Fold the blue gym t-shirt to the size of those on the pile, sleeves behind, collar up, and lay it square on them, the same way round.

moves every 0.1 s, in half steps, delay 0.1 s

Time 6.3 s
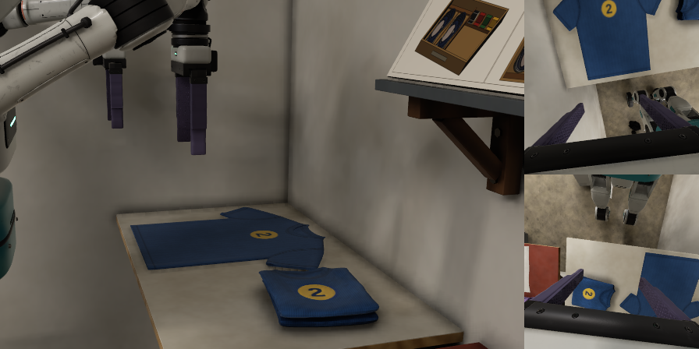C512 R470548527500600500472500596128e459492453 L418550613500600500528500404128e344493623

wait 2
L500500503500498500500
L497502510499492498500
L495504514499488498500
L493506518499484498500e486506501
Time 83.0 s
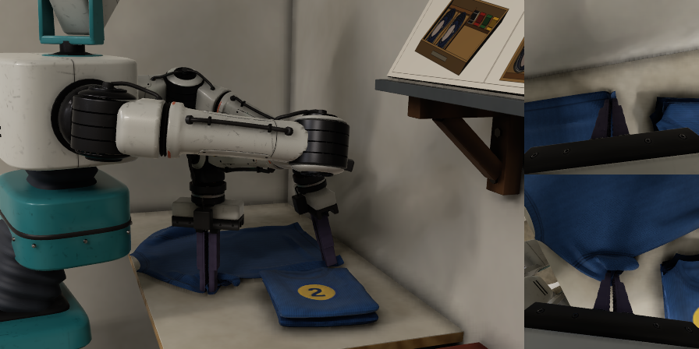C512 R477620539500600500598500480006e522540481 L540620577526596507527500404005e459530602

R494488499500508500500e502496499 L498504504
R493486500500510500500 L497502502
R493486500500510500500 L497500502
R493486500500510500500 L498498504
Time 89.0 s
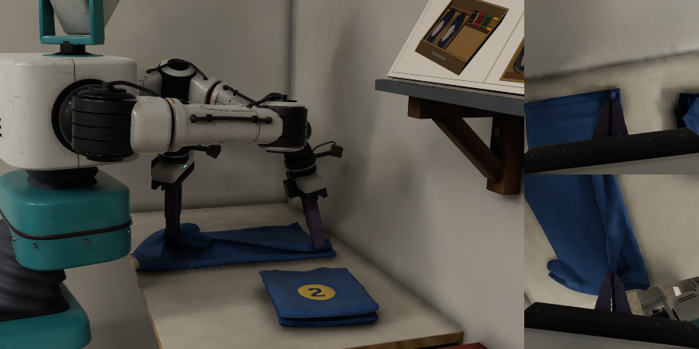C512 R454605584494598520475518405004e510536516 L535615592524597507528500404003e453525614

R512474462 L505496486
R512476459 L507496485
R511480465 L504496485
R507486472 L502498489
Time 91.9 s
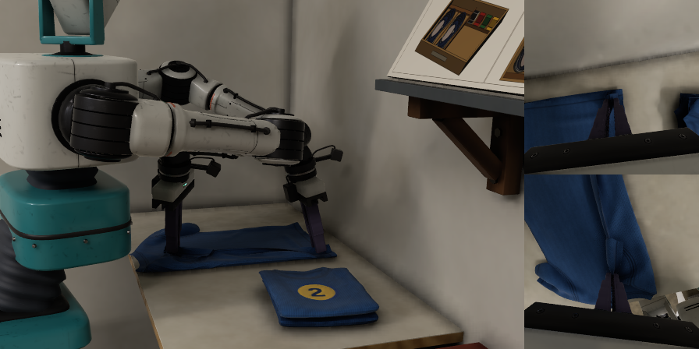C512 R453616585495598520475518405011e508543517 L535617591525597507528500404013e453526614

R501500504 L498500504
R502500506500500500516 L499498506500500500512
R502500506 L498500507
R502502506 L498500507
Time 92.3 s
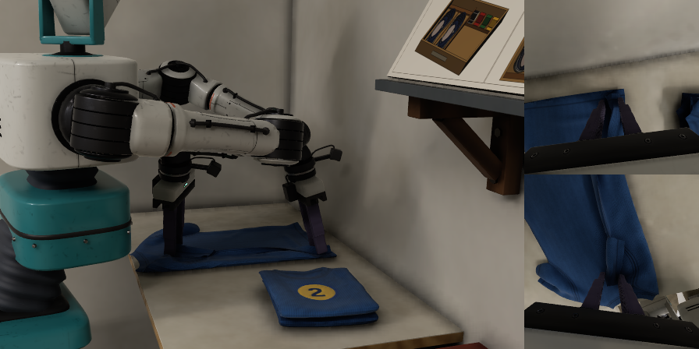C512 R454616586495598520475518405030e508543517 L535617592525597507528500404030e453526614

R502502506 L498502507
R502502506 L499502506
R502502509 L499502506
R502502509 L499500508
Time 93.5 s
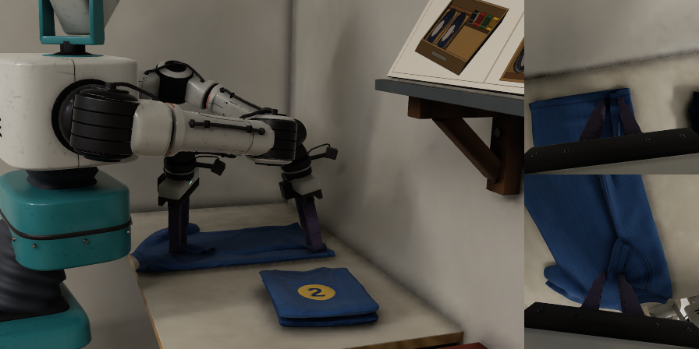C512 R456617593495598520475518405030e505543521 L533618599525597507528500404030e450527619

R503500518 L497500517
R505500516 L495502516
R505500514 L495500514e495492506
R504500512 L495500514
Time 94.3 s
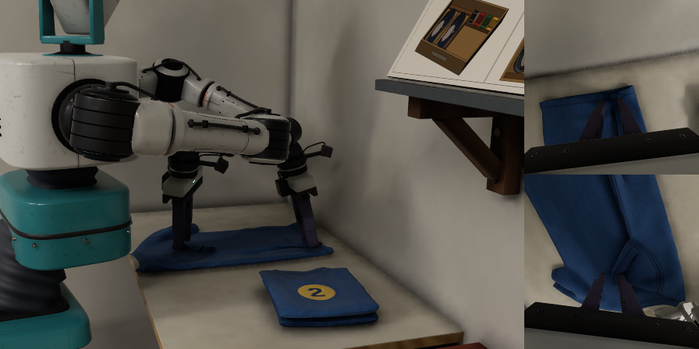C512 R457617599494598520475518405030e502543524 L531618605525597507528500404030e448526622

R502488503 L494488509
R501484504 L494482509
R501480504 L494478509
R500476503 L495474506
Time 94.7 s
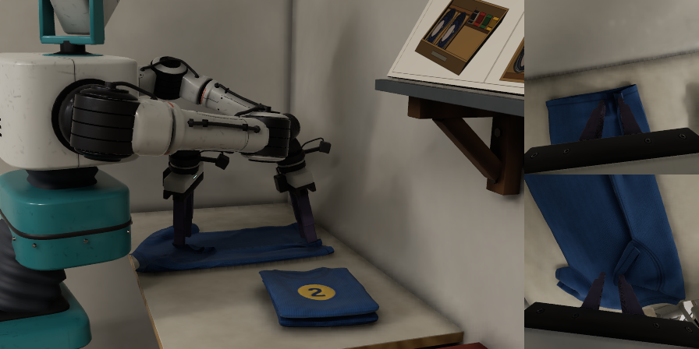C512 R457615600495598520475518405030e502542524 L530615607525597507528500404030e446524624

R501472502 L495470506
R501468502 L493468508
R501468502 L493466508
R498470501 L495468506
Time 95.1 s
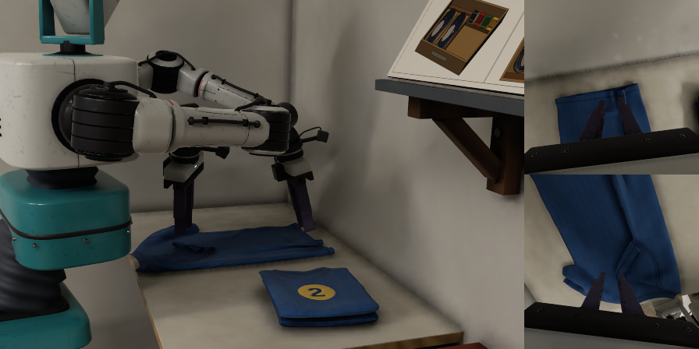C512 R458608601495598520475518405030e502539525 L529609609525597507528500404030e444521626

R500482500 L495482504
hold
R500500500 L502500499
hold
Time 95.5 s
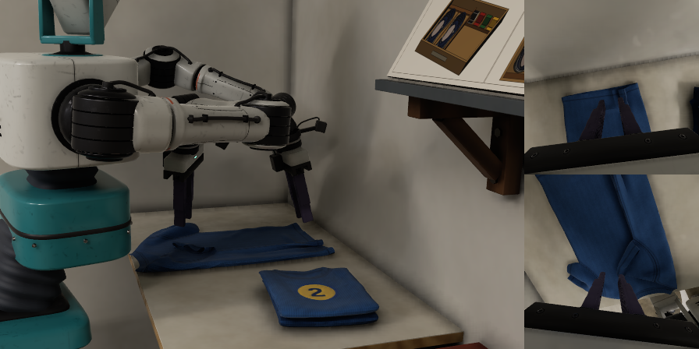C512 R457604601495598520475518405030e503537525 L528604610525597507528500404030e443518627

R500500500500498500500 L500500500
R502496496500496500500 L498500504
R506492491502494499500 L499500508e497496502
R508488487500490497500 L498500511e495496504
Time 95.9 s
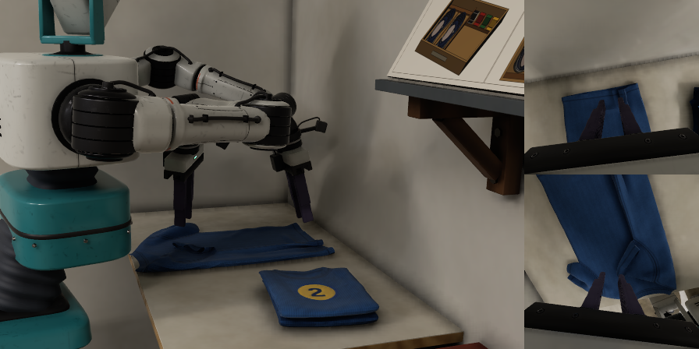C512 R458604600494598520476518404030e503537524 L528604610525597507528500404030e443519628

R509486486500488497500 L498500511e492498506
R509486486500488497500 L497502512e492498506
R511486485500488497500 L496500515
R510484483500486497500 L496500515
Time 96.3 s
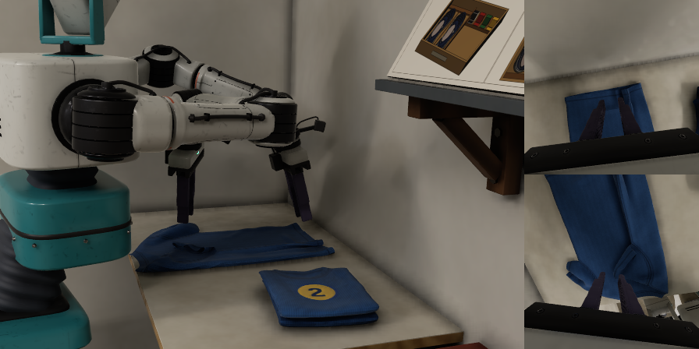C512 R460601598495598520485519403030e505535522 L528604612525597507528500404030e442518628

R511482482500486497500 L496500515
R512482479500486497500 L496502515
R513482478500484497500 L496502515
R515482477500484497500 L497500517
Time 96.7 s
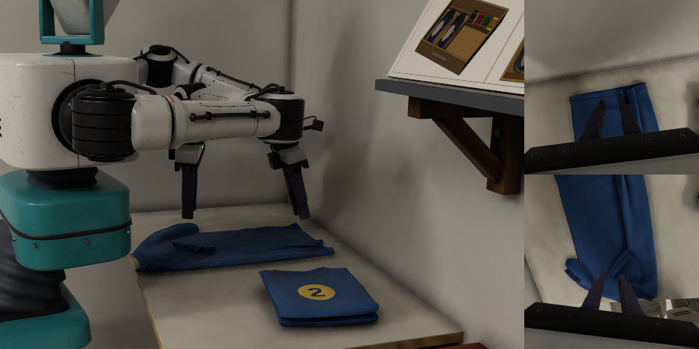C512 R462597593495598520496520402030e508533518 L527604616525597507528500404030e440518630

R517484475500482497500 L496500518
R518486474499482496500 L496502518
R520486473499480496500 L496502518
R520486470500478497500 L496500518
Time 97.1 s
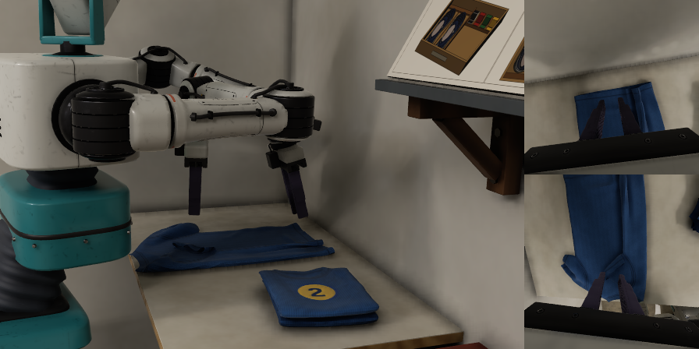C512 R466594588495598520510521403030e512531513 L526605620525597507528500404030e439519632

R520490470502476496500 L496500518
R522492469501470494500 L496502518
R524492468500466493500 L496502518
R524490465500466493500 L496502518
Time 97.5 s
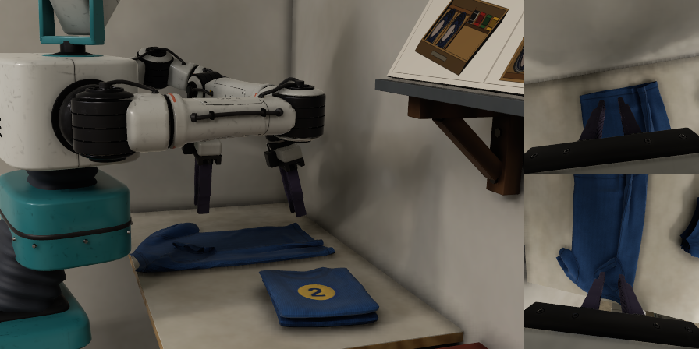C512 R470591581494598520529521407030e516530505 L525605624525597507528500404030e437520633

R524490465501466494503 L496502518500500500503
R526492464501464494500 L496502518
R527492466501464492500 L496504515
R528492464501464492500e510488460 L496504515
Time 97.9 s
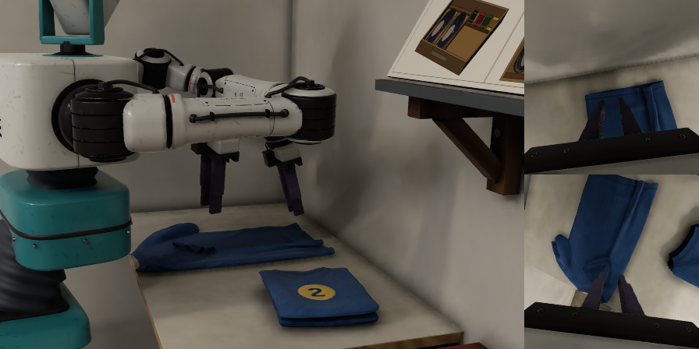C512 R476589573493598520554520418030e519529496 L524605628525597507528500404030e436520635

R527492463500464493504 L496502515
R529494462500464493500 L496502515e495498504
R530494463501464494505 L496504515e497498502
R530494463501466494500 L497504512e497498502
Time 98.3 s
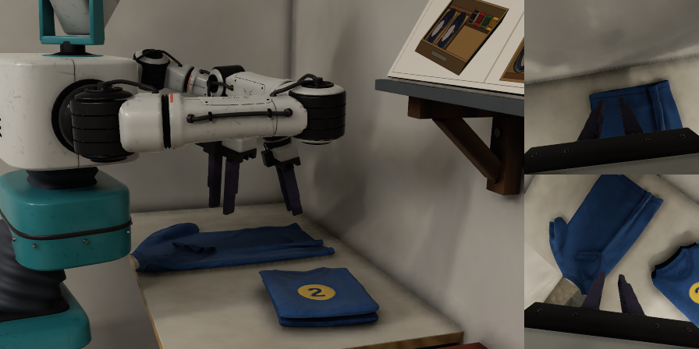C512 R482587565494598519576516437035e522527487 L523606631525597507528500404033e435521636

R529494462500466493500 L497502512
R530494463500466493500 L497502512
R528496464501466494500 L497504512
R528496464501468494500 L498504511
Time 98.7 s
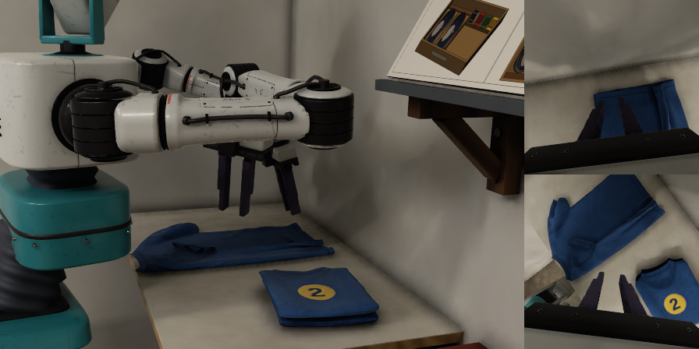C512 R489586557494598518591513460035e523527477 L522607634525597507528500404033e434521636

R528496464501468494503 L497506510
R530498466501470494500 L497506510
R530498466500472493500 L497506510
R528498467500472493500 L499506508
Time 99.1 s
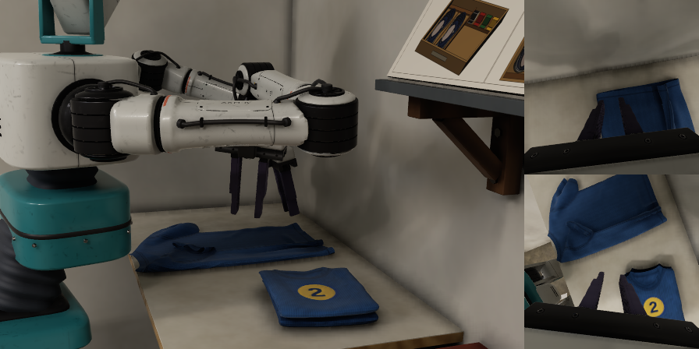C512 R495585549494598518598509483035e523528466 L522608636525597507528500404033e433522637

R528498470501472494500 L498508507
R526498471499474496500 L499508506
R524498472499476496500 L499506506
R523500473502478496500 L498506504
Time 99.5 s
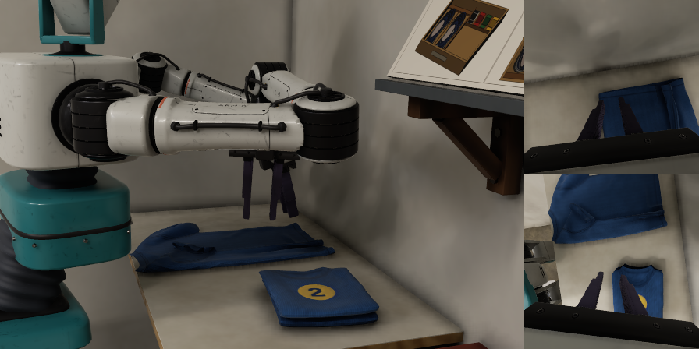C512 R501585542495598517600505504038e522529458 L521610638525597507528500404033e433523638

R521500475502480496500 L496506505
R519500476499482496500 L498506504
R519500479499482496500 L499506506
R517500480500484497500 L500506503
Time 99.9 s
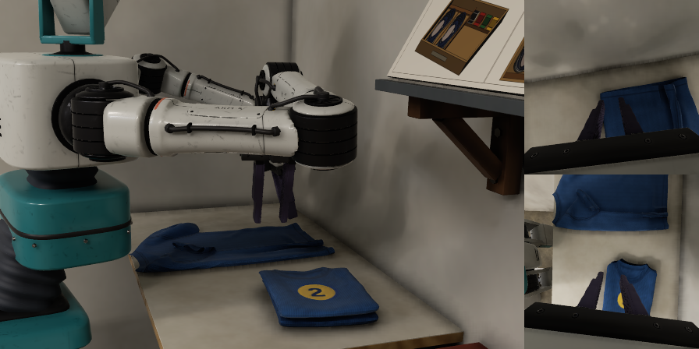C512 R506584537495598517598501520038e520529452 L521611639525597507528500404033e433524638

R514500482500488497500 L500504503
R510500490499492498500
hold
R500500500
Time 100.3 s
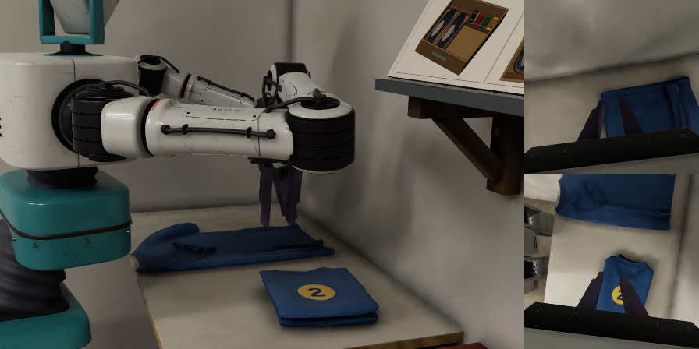C512 R509584533495598517595499530038e519530448 L521612639525597507528500404033e432524638

hold
hold
L500504500
L500510500
L501516502
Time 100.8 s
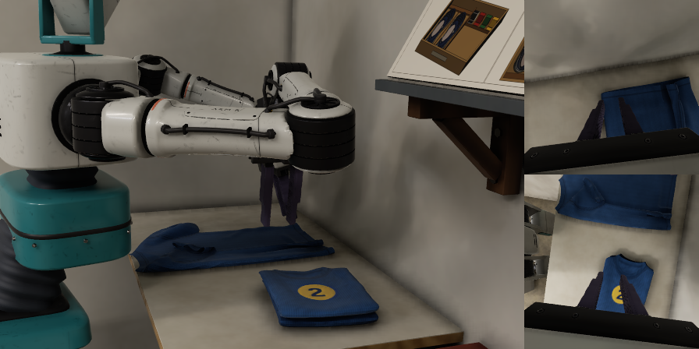C512 R509584533495599517595500530038e519530448 L521612640525597507528500404033e432524638

L501518502
L501518502
L501518502500498497500
L501516502
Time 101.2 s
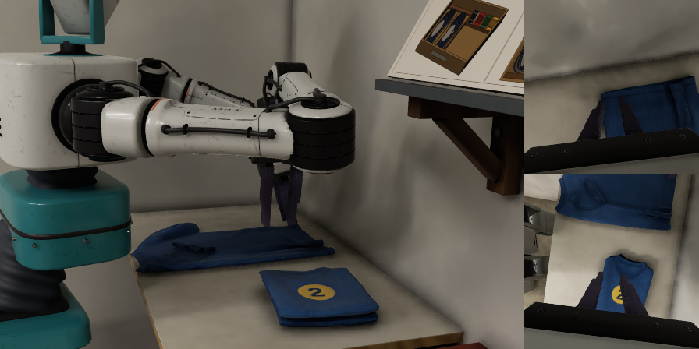C512 R509584533495599517595500530038e519530448 L521616640525597507528500404033e433527638

L501512502500500500500
L500506500
hold
hold
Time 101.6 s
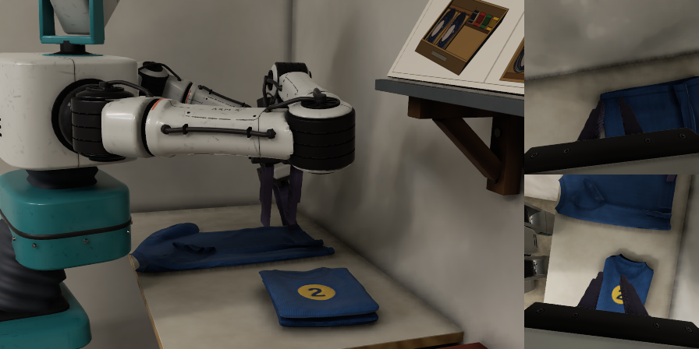C512 R509584533495599517595500530038e519530448 L521618640525596507529499404033e433528638

hold
L500502500
L503504500
L503508500
L503508500
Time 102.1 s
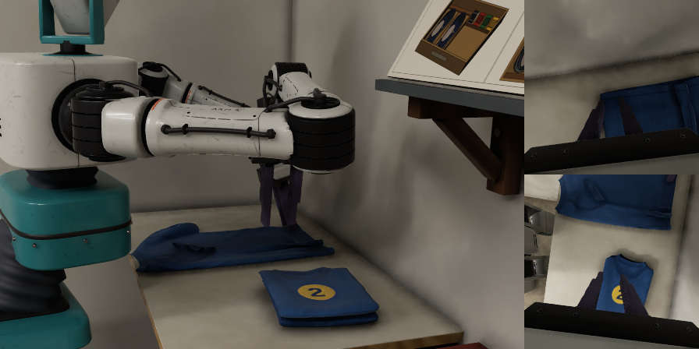C512 R509584533495599517595500530038e519530448 L521619640525596507529499404033e433528638

L501508502
L500508500
L500508500
hold
L500510500
hold
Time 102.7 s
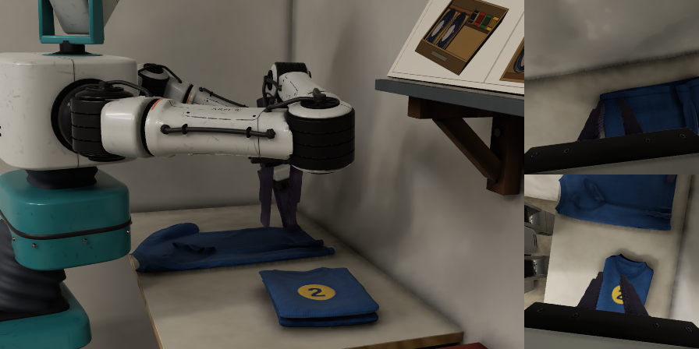C512 R509584533495599517595500530038e519530448 L522620640526596507529499404033e434529637

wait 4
L500510500500500500497
L500510497
L500510497500500500494
L499510496
L499510496500500500491
L499510496
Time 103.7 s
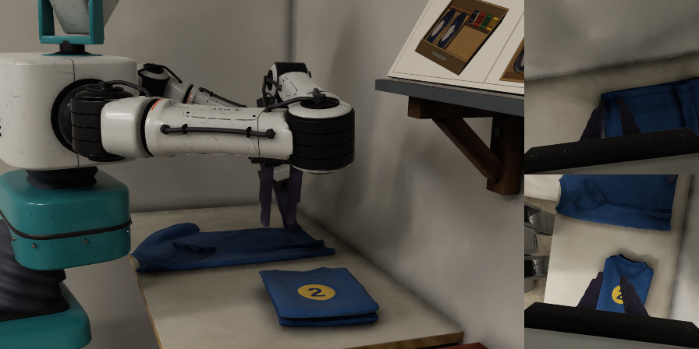C512 R509584533495599517595500530038e519530448 L522620640526596507529499404027e434529637

L499510496500500503497
hold
L499510496500500500497
L501510494
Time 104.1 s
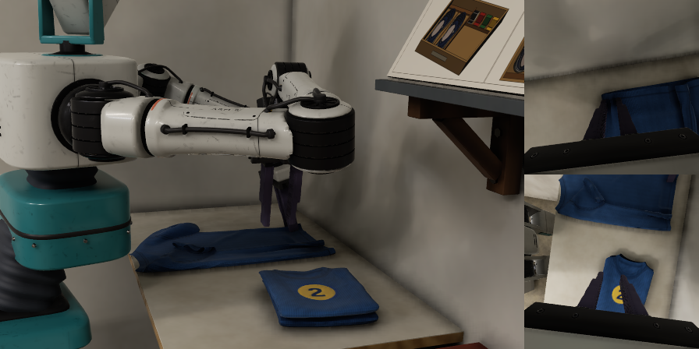C512 R509584533495599517595500530038e519530448 L522620639525596507529500404021e435529637

L499510496498500501497
L500510493
L500510493500500500492
L500510490500500500492
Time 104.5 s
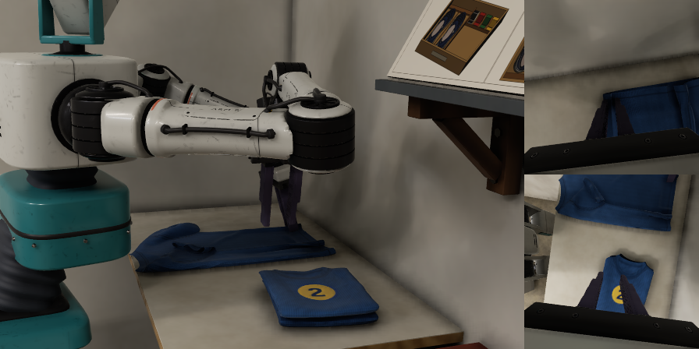C512 R509584533495599517595500530038e519530448 L523620639526596507529499404016e435529637

L500510493
L500512493
hold
hold
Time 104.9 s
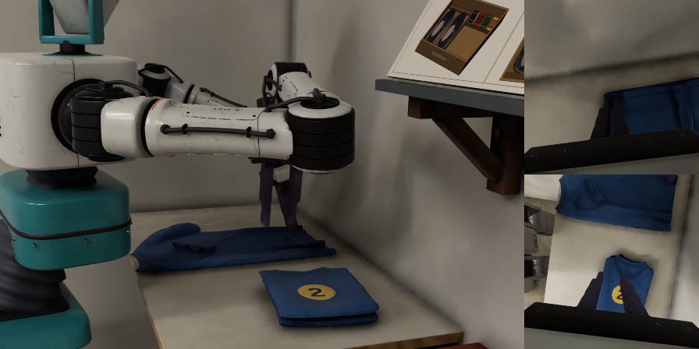C512 R509584533495599517595500530038e519530448 L523620638526596508529500404006e435529636

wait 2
L499504498
L496504495500502503500
L496502495500502503500
L495498494
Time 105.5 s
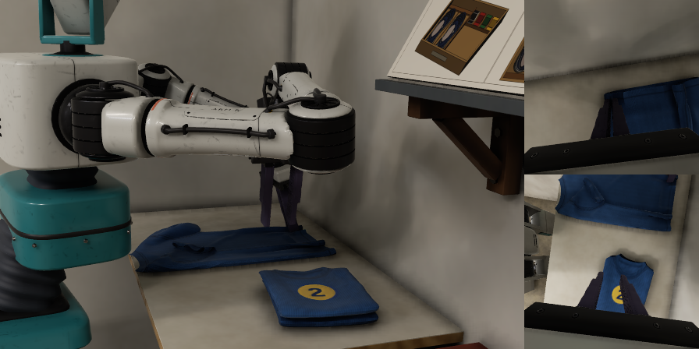C512 R509584533495599517595500530038e519530448 L523620637525596507528500404006e435529636

L496494495500500503500
L499492498500500503495
L502488496
L501488492
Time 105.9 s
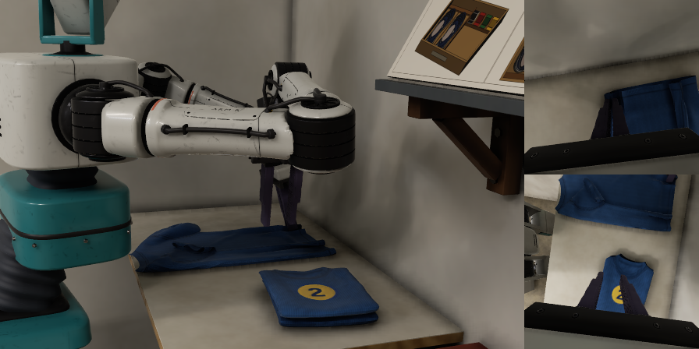C512 R509584533495599517595500530038e519530448 L522618636524597507528500404006e435529636

L503488488
L505488486
L504490485
L504490482
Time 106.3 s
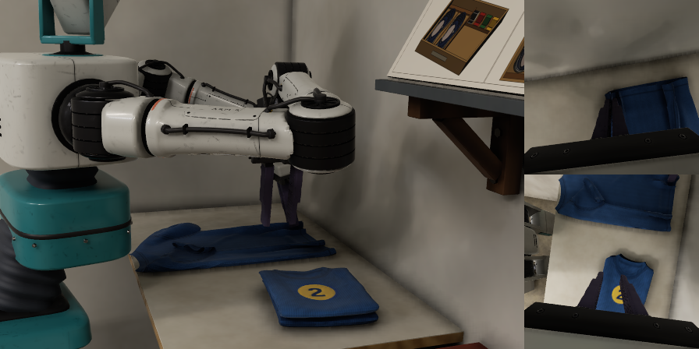C512 R509584533495599517595500530038e519530448 L523615634524597507528500404004e436527636

L506490478
L507492475
L507494475
L505498476
